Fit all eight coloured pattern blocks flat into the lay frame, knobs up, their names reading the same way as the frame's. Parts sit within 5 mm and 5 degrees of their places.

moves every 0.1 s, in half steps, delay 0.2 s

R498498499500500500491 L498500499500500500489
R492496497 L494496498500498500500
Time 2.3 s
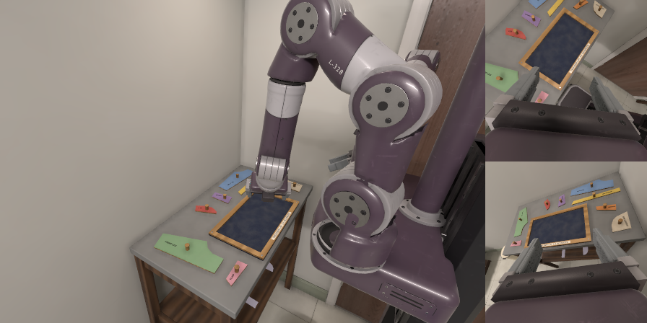C526 R594610466418552525540520589094e644510453 L522603403507576565599500489094e528492355

R487494494501498498491 L487492494500496500488
R472486491502496494500 L471486492500490500500
R453480486502492491491 L453478488498482499488
R432472480503490490500 L433470485498474499500
R416464477504488488491 L417462483498470499489
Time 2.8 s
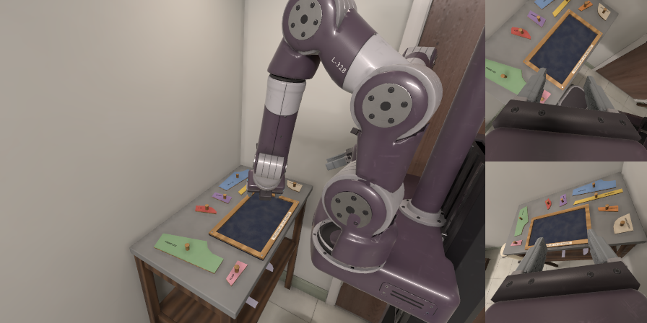C526 R588607464420555523538518591067e637506453 L516600402502576565600500497059e528490352

R407460475506486487500e380440469 L406458480497466500500
R403458475504484485491e371438431 L400454478497462500492
R403456472504484485500e384444408 L403454477497464500500
R404456470506484487491 L406454477496464499500
R407456470506484487500 L419460480497468500500
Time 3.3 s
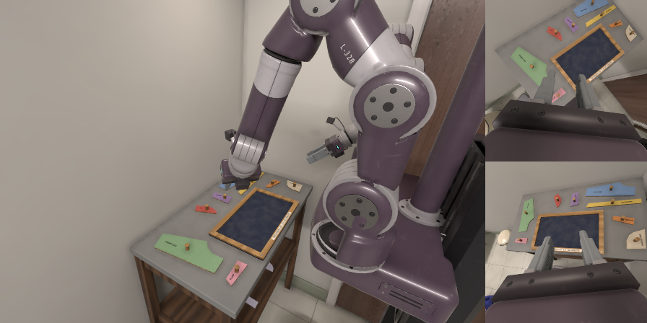C526 R563597458426566515528510596049e606490441 L492589397483577561596499528040e529483345

R409456474506484487500 L434466484497472500500
R407454475504484488500 L450472489497478500500
R409456477504484488500 L469482494499488502500
R418460478503486490500 L482490496500494503500
R434466481502488491500
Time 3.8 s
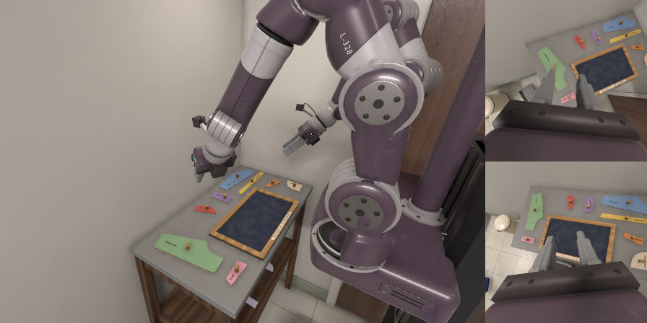C526 R538586451435575508514502599040e595481422 L476581393471579554588499548040e529480343

R450474486502490494500
R468482492502494497500 L503498500
R484490498
hold
R500496500
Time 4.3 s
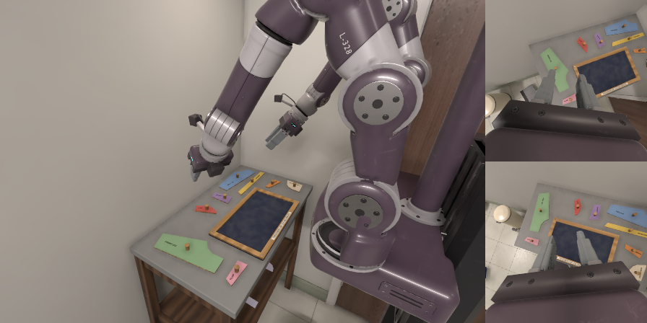C526 R526581448439579505507499600040e593478420 L475581393470579554587500549040e529480343

R501498498500500500500
R501498498 L501498498
hold
hold
hold
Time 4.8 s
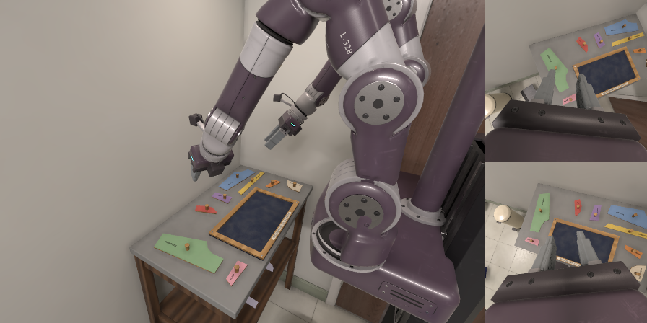C526 R526581448439579505507500600040e592478420 L475581393470579554587500549040e529480343

hold
R504498498 L504498498
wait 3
B500499500
B502491501
B506479502
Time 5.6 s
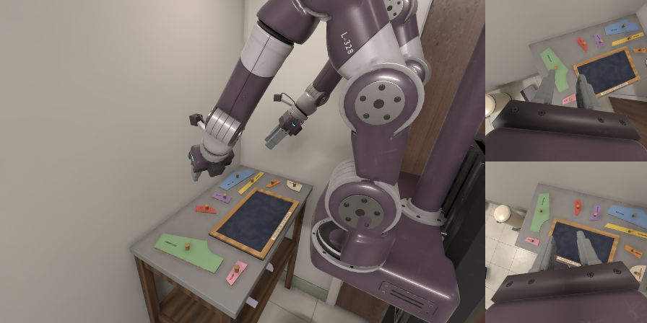C526 R526580448439579505507500600040e593478420 L475581393470579554587500549040e529480343

B510466504
B513454505
B516447506
B517443506
B516444506
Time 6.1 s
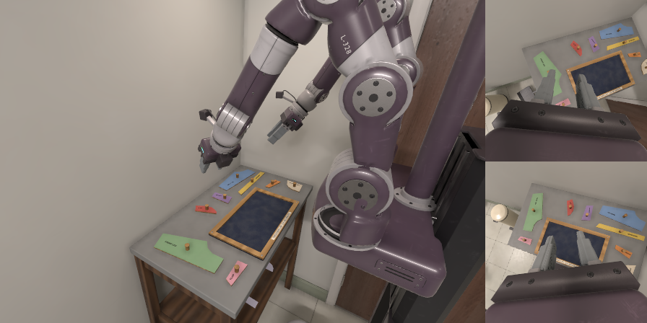C526 R531580467439579504506500600040e598478440 L481581411469578554586500550040e536480362

L498498493 B514449505
B512458504
R501496490500500500500 B509469503
B505483502
hold
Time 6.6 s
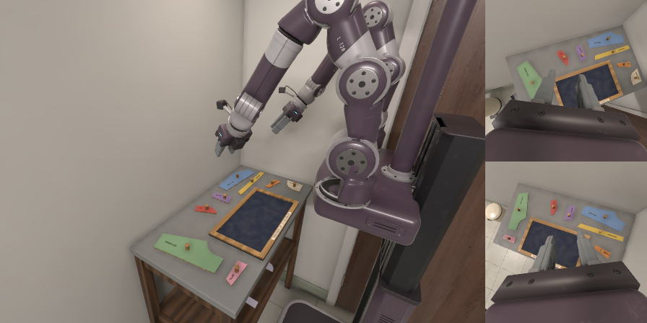C526 R537581491438579502504500600040e604478464 L488580435468579553585500552040e543480385

hold
hold
hold
hold
hold
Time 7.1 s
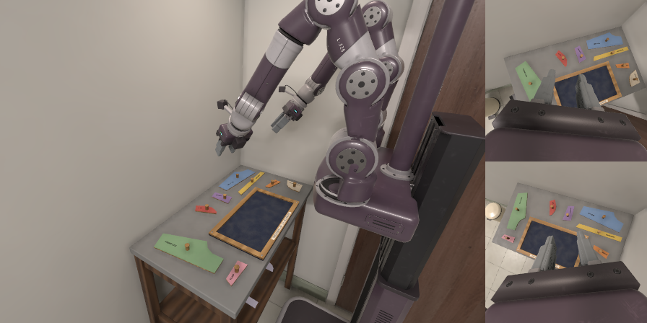C526 R536580491439579503504500600040e604478466 L487580434468578553585500552040e544480387

hold
hold
hold
R503500497 L503502497
R503510500e500510500 L503510500e500510500
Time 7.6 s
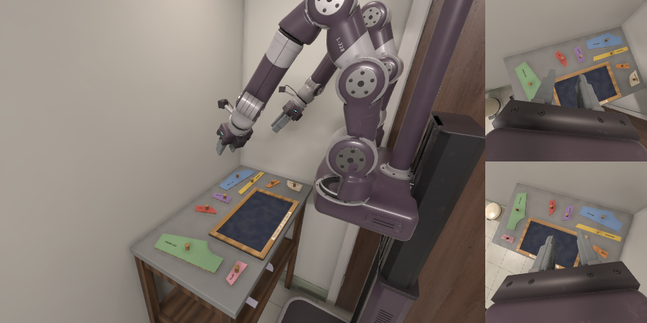C526 R537580491439579502504500600040e604478466 L488580435468579553585500552040e544480387

R502522501e500524500 L502520501e501524498
R500532500e501536498 L500532500e501534498
R501542498e499542502 L501542498e497542500
R501550498e493548505 L501552498e495548503
R501552498e493548505 L501552498e495548503
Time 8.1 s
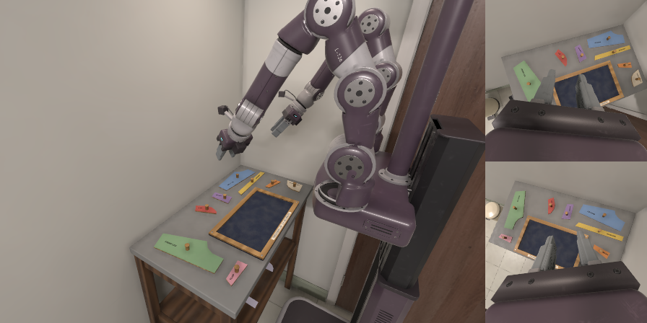C526 R537588491439579502504500600040e604485466 L488588435468579553585500552040e543487387

R501546498e499546502 L501546498e499546502
R501542498e500544500 L503542500e500544500
R503542500e500544500 L503542500e500544500
R503542500e501544498 L501540498e501544498
R501542498e501544498 L501540498e501544498
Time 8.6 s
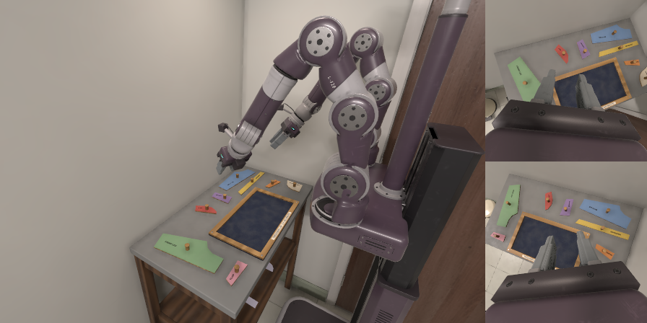C526 R537601491439579502504500600040e603497467 L488601435468579553585500552040e543499387

R501540498e501542498 L501540498e501542498
R501542498e500544500 L503544500e500544500
R501544498e500546500 L503544500e500544500
R500542500e500544500 L501542498e500544500
R502540501e500544500 L501540498e500544500
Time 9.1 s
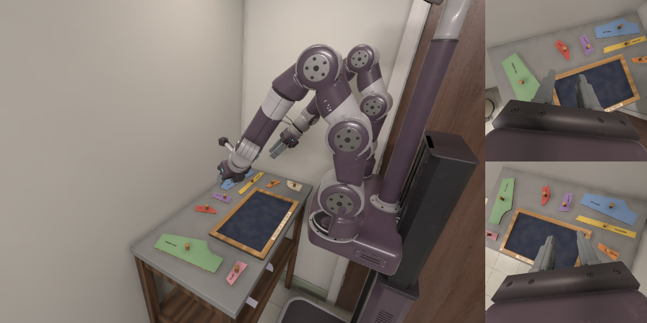C526 R537613491439579502504500600040e603510467 L488613435468579553585500552040e543511387

R503540500e500542500 L501540498e500542500
R501538498e501540498 L501538498e500540500
R501532498e505538497 L500532500e505538497
R501520498e508528494 L502520501e508530496
R503508500e505514497 L503508500
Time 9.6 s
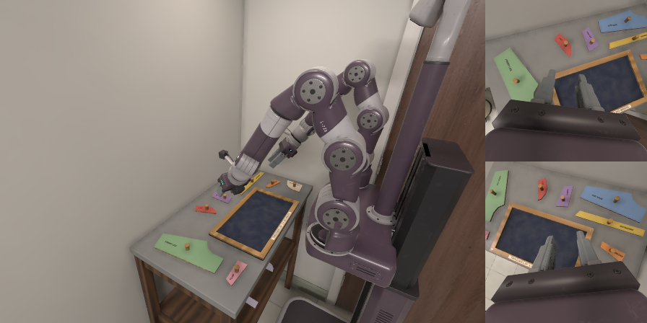C526 R537624491439579502504500600040e604521466 L488624435468579553585500552040e543523387

hold
hold
hold
hold
R487508500500506494500
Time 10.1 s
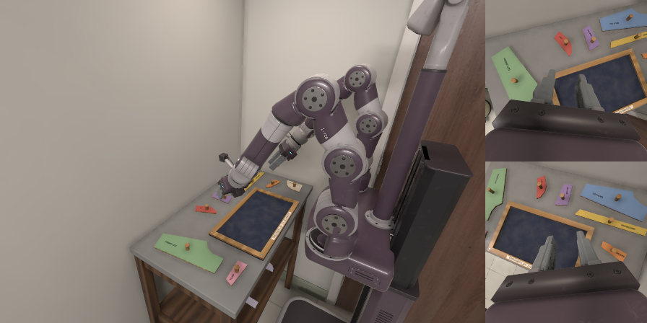C526 R537625492439579502504500600040e604522466 L488625435468579553585500552040e544524387

R469520500499514489500
R438536502499526483500
R411550503497536479500
R390558504496546481500
R374558504498552487500
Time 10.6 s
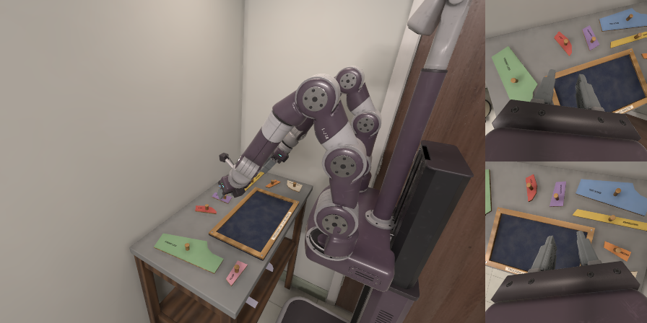C526 R524633492450586511522500598040e590526469 L488625435468578553585500552040e544524387

R368558501500556497500
R374554501502554507500
R391552502507546514500
R412554502511536515500
R442554501510524513500
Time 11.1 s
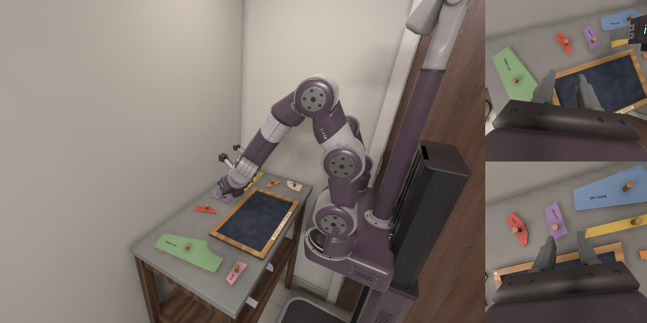C526 R492650492464588532564499577040e559547467 L488625435468579553585500552040e544524387

R469552500508514509500
R488538498e480538493
R498524499e488520498
R503510500e494510500
Re500504500
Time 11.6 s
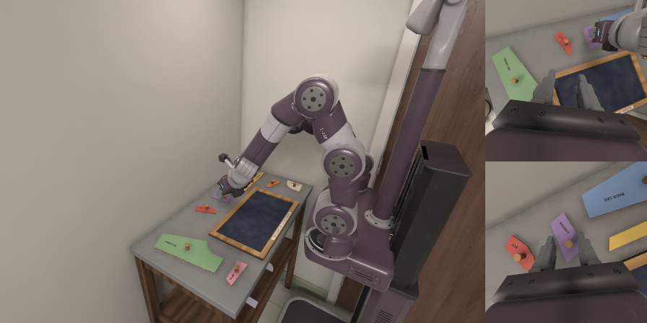C526 R483662492463583542573498568040e550561464 L488625435468579553585500552040e544524387

R503498500499500502500
hold
hold
R503512500
R503526500
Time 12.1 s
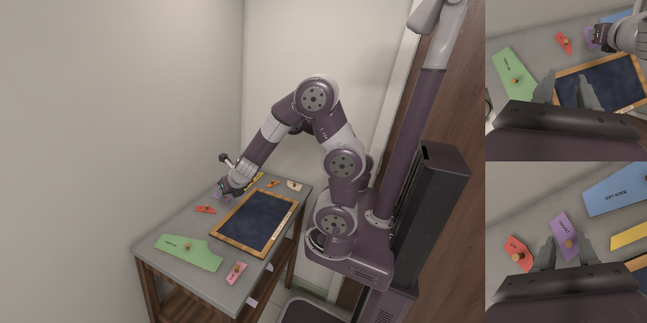C526 R484663492463583541573499568040e551561464 L488625435468579553585500552040e544524387

R504530501
R503526500
R503518500
hold
hold
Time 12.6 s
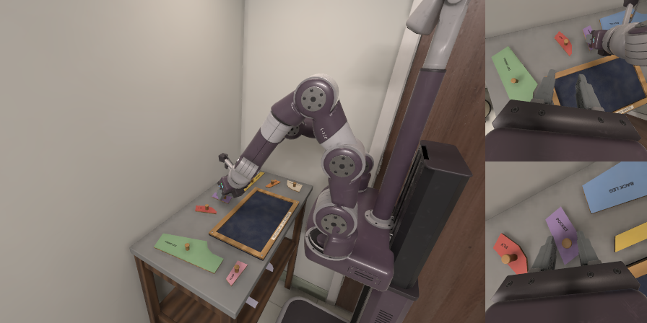C526 R484670492463583541573499568040e549567464 L488625435468579553585500552040e544524387

R503498500
R503500500500500500460
hold
hold
hold
hold
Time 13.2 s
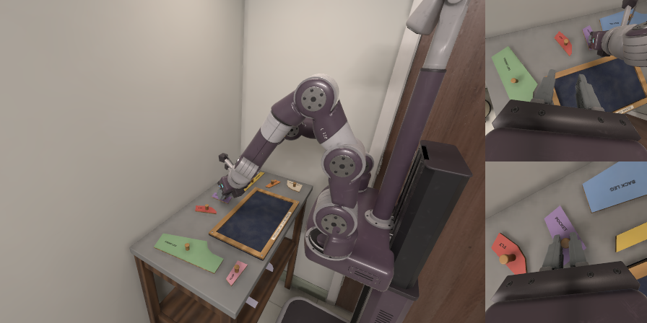C526 R484670492463583541573499568016e549567464 L488625435468579553585500552040e544524387

hold
R503484500
R503470500 L502498501
R502454501500496500500 L495498512
R502448504500490500500 L485500527
R501458511500480500500 L469504552
R506472518500466500500 L452512575
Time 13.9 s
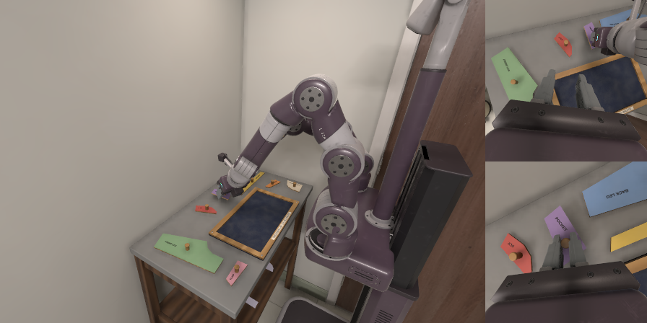C526 R484661493461583540571499571016e552560465 L486625437468579553585500552040e542525388

R516486521500452500500 L440530593500494500500
R529496519500444500500 L434544604500484500500
R545500515498440499500 L439552600496470499500
R563500509498440499500 L446554585494456498500
R582500502498438499500 L460554560495444496500
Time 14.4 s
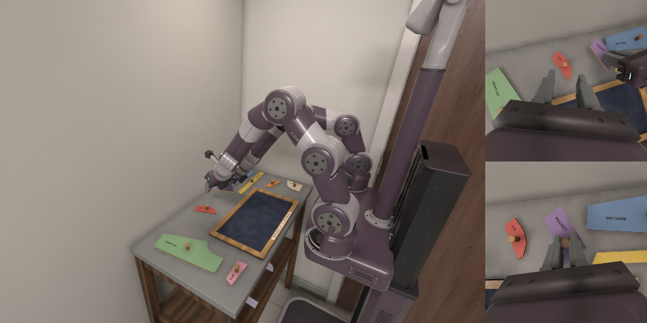C526 R488658497448583519533499594016e563557473 L470636462464580547579500561040e527537407

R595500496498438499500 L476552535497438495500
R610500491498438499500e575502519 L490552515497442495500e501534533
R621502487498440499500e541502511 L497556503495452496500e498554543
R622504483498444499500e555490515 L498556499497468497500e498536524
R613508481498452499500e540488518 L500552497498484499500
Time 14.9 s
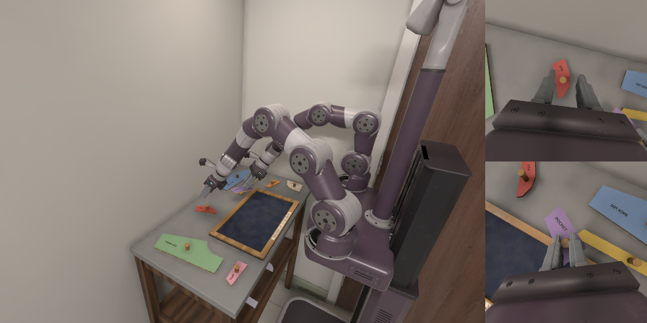C526 R514658497445583487477500597016e584557479 L464652471451585521540500592040e524552423

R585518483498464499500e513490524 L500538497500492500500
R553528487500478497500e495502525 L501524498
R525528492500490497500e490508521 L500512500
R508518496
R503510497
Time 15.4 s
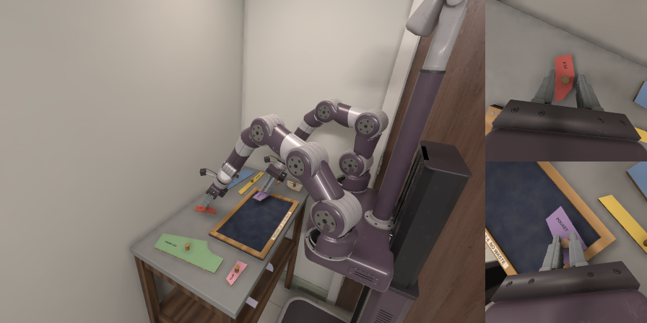C526 R533663493452583472450501587000e589556484 L464662471451585517532500595040e522560427

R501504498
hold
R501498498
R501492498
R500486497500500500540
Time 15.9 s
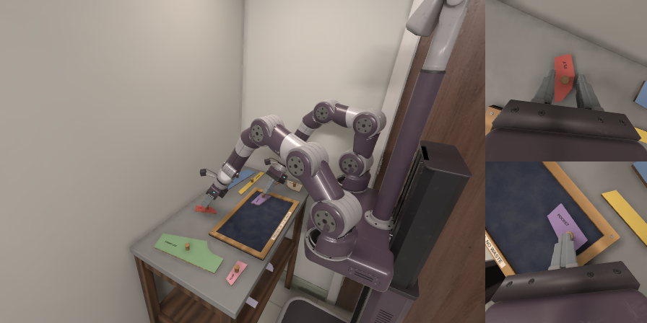C526 R534664493452583472450501587000e588557484 L464662471451585517532500595040e522560427

R495482496
R490482497
R487488497
R488496495
R493500496
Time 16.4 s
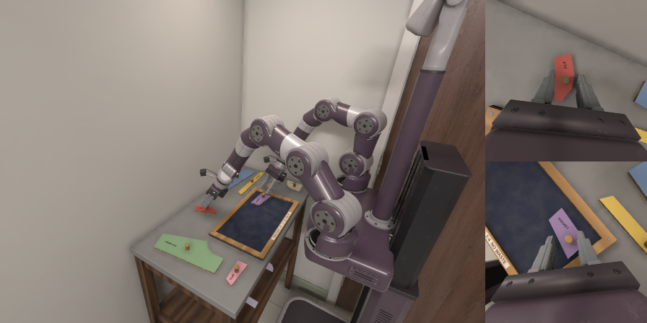C526 R532661493452583472450501587040e588555483 L464662471451585517532500595040e522560427

hold
hold
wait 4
R501498496
hold
hold
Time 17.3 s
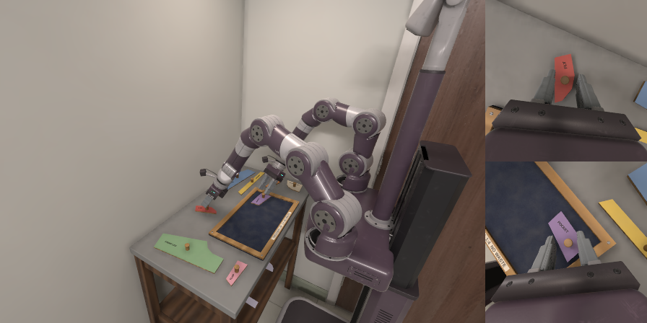C526 R531661493452583472450501587040e588555483 L464662471451585517532500595040e522560427

R500510500
R499522502
R500526500
R503524500
R501516498
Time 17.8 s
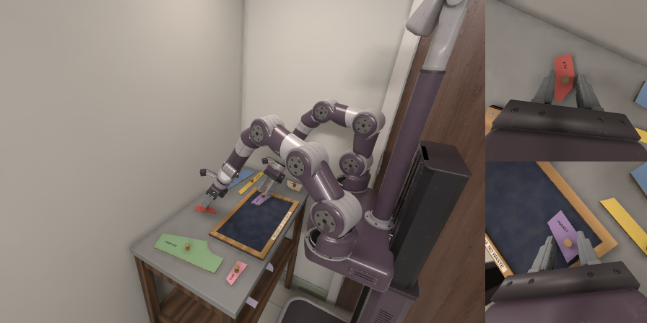C526 R530664493452583472450501587040e586558484 L464662471451585517532500595040e522560427

R501504498502500501460
R501500498
hold
hold
hold
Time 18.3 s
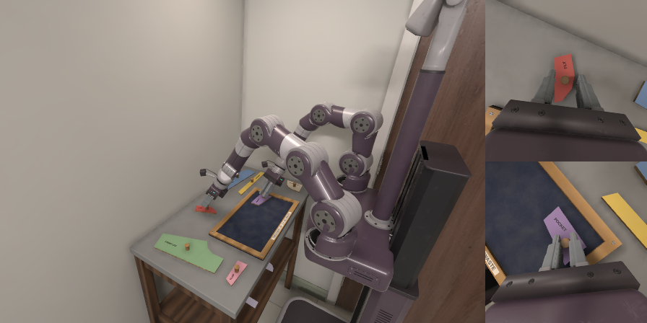C526 R531667493452583472450501587016e586560485 L464661471451585517532500595040e522559427

hold
R504492498502502501500
R507486501502504501500
R512486502500506500500
R514488502498506499500
R513492500498504499500
R507496501500502500500
